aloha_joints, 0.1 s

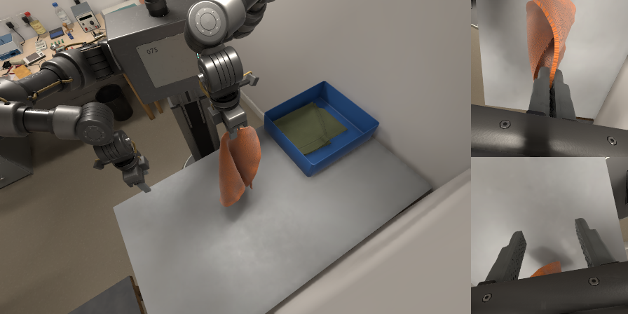R joints 116 35 -117 127 -68 10 90, 433 -238 302, 0 0 -100, -100 2 0, 60. L joints 134 6 -114 92 -70 43 92, 505 71 483, 0 1 -100, 99 14 0, 3. Torso joints 828. Camera 897 -15 996, -52 11 -85, 35 93 -9
[2.336, 0.108, -1.998, 1.611, -1.218, 0.743, 1.608, 0.03, 2.026, 0.606, -2.039, 2.217, -1.192, 0.177, 1.578, 0.54, 0.828]

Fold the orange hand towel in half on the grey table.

[2.319, 0.110, -1.998, 1.621, -1.210, 0.724, 1.621, 0.00, 2.007, 0.602, -2.048, 2.214, -1.183, 0.154, 1.577, 0.54, 0.847]
